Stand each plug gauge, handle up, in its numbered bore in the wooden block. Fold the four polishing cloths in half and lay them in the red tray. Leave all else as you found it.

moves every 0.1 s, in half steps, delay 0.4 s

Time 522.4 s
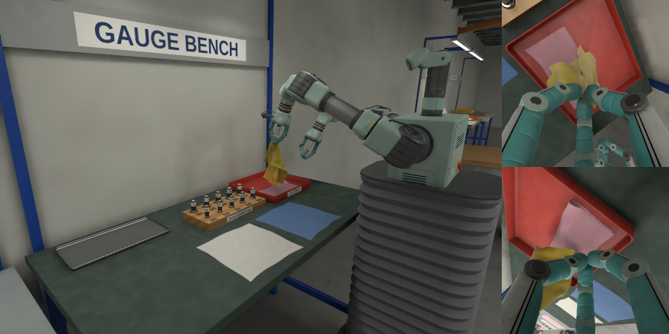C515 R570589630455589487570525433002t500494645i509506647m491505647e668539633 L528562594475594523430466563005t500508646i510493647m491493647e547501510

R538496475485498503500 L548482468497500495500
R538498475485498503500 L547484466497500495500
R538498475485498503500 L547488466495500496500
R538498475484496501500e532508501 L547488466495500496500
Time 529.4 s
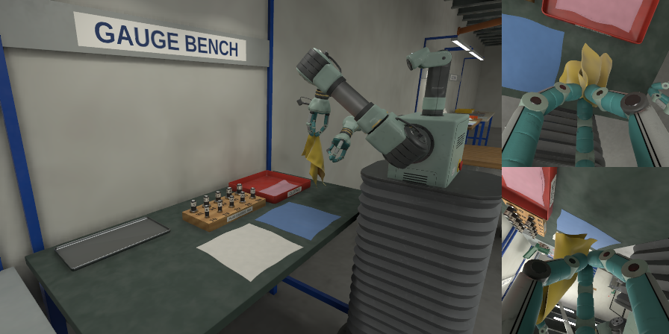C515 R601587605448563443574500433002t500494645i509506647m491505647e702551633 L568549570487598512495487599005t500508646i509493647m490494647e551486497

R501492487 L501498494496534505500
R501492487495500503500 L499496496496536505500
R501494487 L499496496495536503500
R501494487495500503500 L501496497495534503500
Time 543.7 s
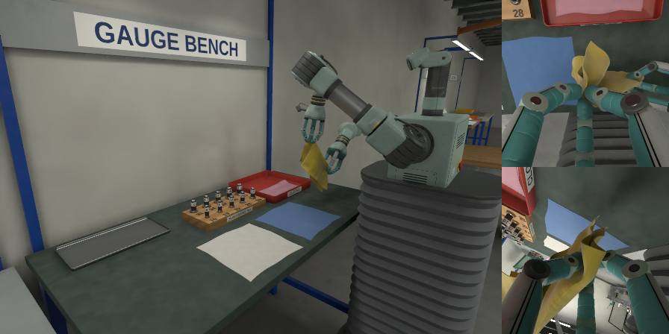C515 R589594579451571449574502432004t500493646i508507647m491507647e682548635 L563556564487599509523494597005t500508646i510493647m490494647e547489493

R503482515527502480500e453436488 L486536476502454496500
R502482513527502480500e452438486 L488538479501454494500
R502480513526502478500 L491538479501454494500
R500482512526500478500 L491536482503456493500
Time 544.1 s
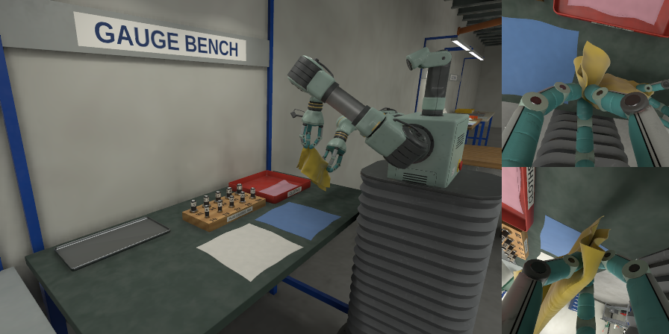C515 R590593582460583460574503432004t500493646i509507647m491507647e677540635 L561562561489599508498492600005t500508646i510493647m490493647e543492491

R499482510525500479500 L492536484504458495500
R498482508524500482500 L493534486504460495500
R497484507522502483500 L495534484502462496500
R499486506522502483500 L496530486501464494500
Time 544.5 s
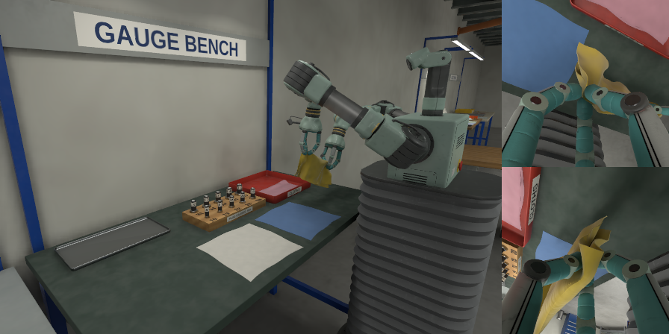C515 R590591585468591472573505432004t500493646i509507647m491507647e671530633 L559568558490599506476492597005t500508646i510493647m490493647e540496490

R498488504521502484500 L497528488501466494500
R498488504519500485500 L497524492502468496500
R497488502517500486500 L497522492502472496500
R497490502516500487500 L498518494501476497500
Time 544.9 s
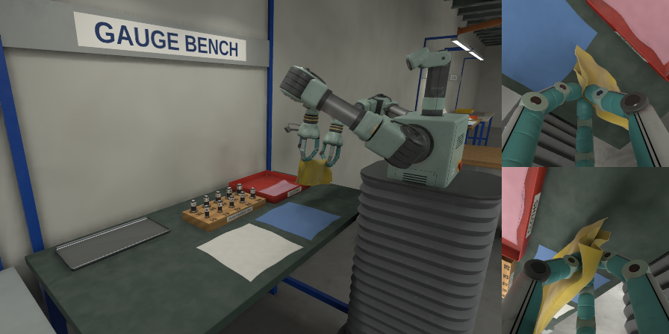C515 R590589587479596484574505433004t500493646i509507647m491507647e663522630 L557574556492599506454491588005t500508646i510493647m490493647e537500489

R498492501513500491500 L500516493501478497500
R498494501512500492500 L501512494501482497500
R500494500508502495500 L502510496502486499500
R500494500507500496500 L501506497502490499500
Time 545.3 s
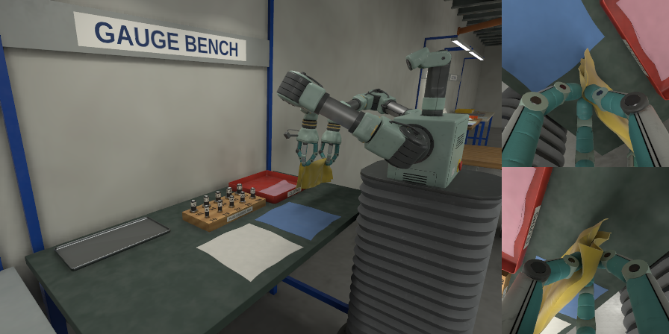C515 R590587589488599497574506433004t500493646i509507647m491507647e657516626 L556579554493600505436492577005t500508646i510493647m490493647e535503488

hold
L501500497500496500500
hold
hold
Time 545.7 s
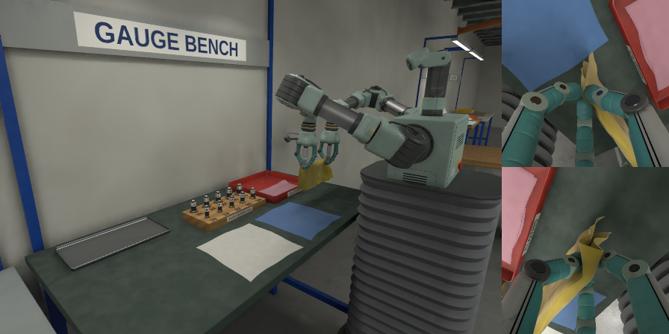C515 R590586589493600503574507433004t500493646i509507647m491507647e653513623 L556582554494600505428493569005t500508646i510493647m490493647e534505488

hold
hold
hold
L503498501
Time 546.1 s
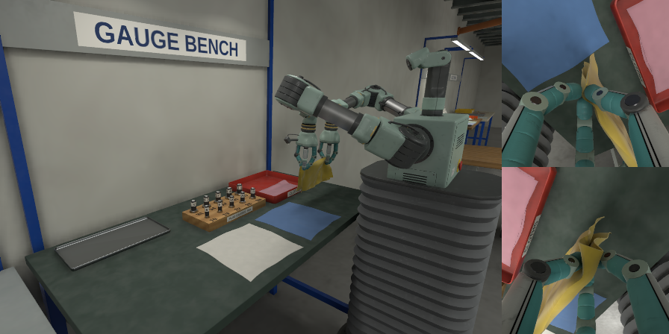C515 R589586590494600505574507433004t500493646i509507647m491507647e652512622 L556583554495600505426492567005t500508646i510493647m490493647e534505488

hold
hold
hold
hold
R503498498
